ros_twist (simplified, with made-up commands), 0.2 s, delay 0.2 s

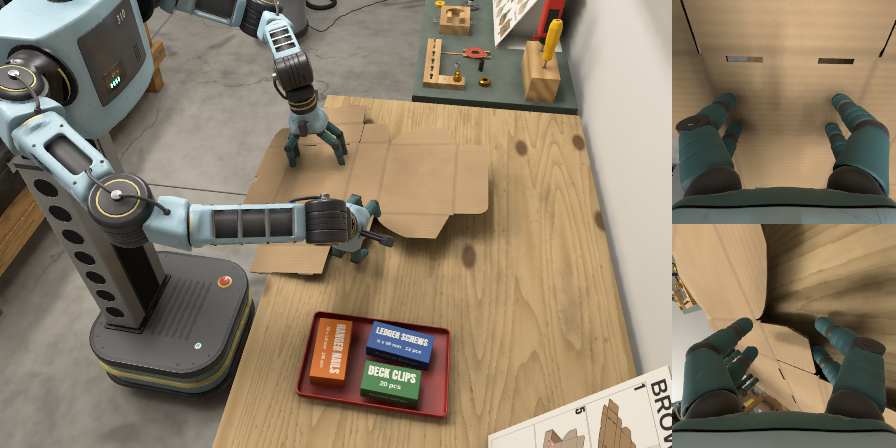R 631 -159 895, 16 65 -74, -18 -72 -67, 64, tips 19 -40 131, 19 40 131, -19 40 131, -19 -39 131. L 491 74 872, 19 0 -98, 98 1 19, 99, tips 19 57 131, 19 -58 131, -19 -58 131, -19 58 131. Base. Camera 735 -869 1675, -15 67 -73, 98 19 -2

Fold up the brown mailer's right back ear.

right_twist: {linear: {x: 0.001, y: 0.089, z: 0.071}, angular: {x: -0.03, y: 0.00, z: 0.00}}
right_gripper: {position: 0.064}
right_thumb: {thumb_x: 0.000, thumb_y: 0.000, thumb_z: 0.000}
right_index: {index_x: 0.000, index_y: 0.000, index_z: 0.000}
right_middle: {middle_x: 0.000, middle_y: 0.000, middle_z: 0.000}
right_ring: {ring_x: 0.000, ring_y: 0.000, ring_z: 0.000}
left_twist: {linear: {x: 0.008, y: 0.001, z: -0.017}, angular: {x: 0.01, y: 0.50, z: 0.00}}
left_gripper: {position: 0.096}
left_thumb: {thumb_x: 0.000, thumb_y: 0.000, thumb_z: 0.000}
left_index: {index_x: 0.000, index_y: 0.000, index_z: 0.000}
left_middle: {middle_x: 0.000, middle_y: 0.000, middle_z: 0.000}
left_ring: {ring_x: 0.000, ring_y: -0.005, ring_z: 0.002}
cmd_vel: {linear: {x: 0.000, y: 0.000}, angular: {z: 0.00}}
